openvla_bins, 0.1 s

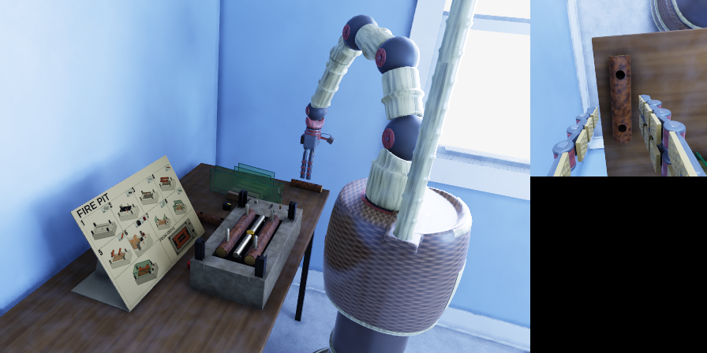R 186 -20 1746, -8 90 43, -35 38 -86, 53. Base. Camera 793, 8 -90 -43

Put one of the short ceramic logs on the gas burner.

128 135 130 128 128 128 103 128 128 128
